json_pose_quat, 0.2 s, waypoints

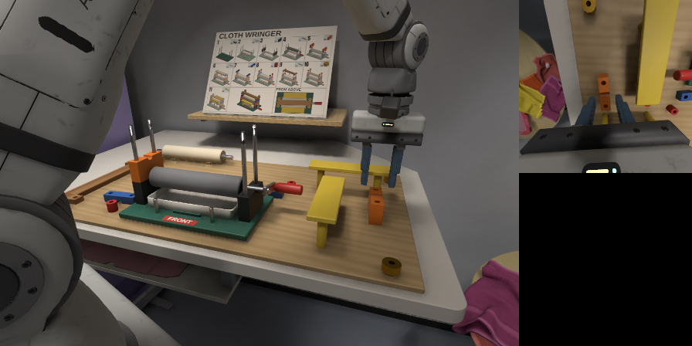R 570 -138 85, 0 1 -100, -37 93 1, 36. Camera 41 -282 299, 73 58 -36, 62 -79 -2
{"arm": {"position": [0.570, -0.138, 0.085], "rotation": [0.003, -0.186, 0.983, 0.006], "gripper": 0.036}}

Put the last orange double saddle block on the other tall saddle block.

{"arm": {"position": [0.570, -0.138, 0.081]}}
